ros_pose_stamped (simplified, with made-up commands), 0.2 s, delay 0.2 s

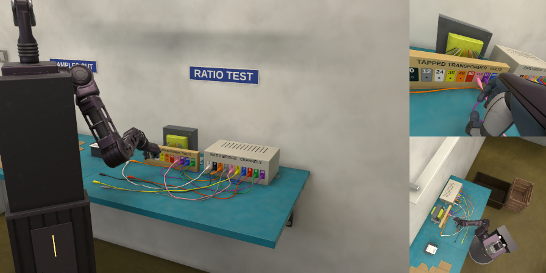R 242 -480 94, 37 -7 -92, 4 -99 10, 9, tips 14 24 90, 14 55 91, 6 36 62, -8 34 55, -18 33 50. Base. Camera -1385 -18 724, 87 -40 -30, -42 -91 0
pose: {position: {x: 0.2420, y: -0.4795, z: 0.0939}, orientation: {x: 0.980, y: 0.030, z: 0.190, w: 0.043}}
gripper: {position: 0.0091}
thumb: {thumb_x: 0.0141, thumb_y: 0.0239, thumb_z: 0.0900}
index: {index_x: 0.0145, index_y: 0.0552, index_z: 0.0915}
middle: {middle_x: 0.0056, middle_y: 0.0360, middle_z: 0.0621}
ring: {ring_x: -0.0083, ring_y: 0.0339, ring_z: 0.0555}
little: {little_x: -0.0181, little_y: 0.0326, little_z: 0.0501}
base: {forward: 0.0000, left: 0.0000, turn_left: 0.000}

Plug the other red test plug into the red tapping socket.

pose: {position: {x: 0.2374, y: -0.4374, z: 0.0793}, orientation: {x: 0.963, y: 0.183, z: 0.197, w: -0.011}}
thumb: {thumb_x: 0.0139, thumb_y: 0.0233, thumb_z: 0.0908}
index: {index_x: 0.0141, index_y: 0.0559, index_z: 0.0918}
middle: {middle_x: 0.0056, middle_y: 0.0361, middle_z: 0.0623}
ring: {ring_x: -0.0084, ring_y: 0.0338, ring_z: 0.0551}
little: {little_x: -0.0174, little_y: 0.0327, little_z: 0.0494}
